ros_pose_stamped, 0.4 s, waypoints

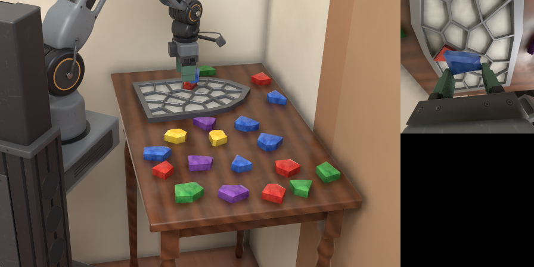R 488 -156 862, 1 -1 -100, -80 -60 0, 56. Base. Camera -1126 -833 1680, 81 31 -50, 38 -93 3
pose: {position: {x: 0.4877, y: -0.1560, z: 0.8624}, orientation: {x: 0.894, y: -0.449, z: 0.007, w: 0.005}}
gripper: {position: 0.0557}
base: {forward: 0.0000, left: 0.0000, turn_left: 0.000}

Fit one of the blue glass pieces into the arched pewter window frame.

pose: {position: {x: 0.5080, y: -0.0933, z: 0.8414}, orientation: {x: 0.900, y: -0.436, z: 0.005, w: 0.001}}
gripper: {position: 0.0478}
base: {forward: 0.0001, left: 0.0000, turn_left: 0.000}
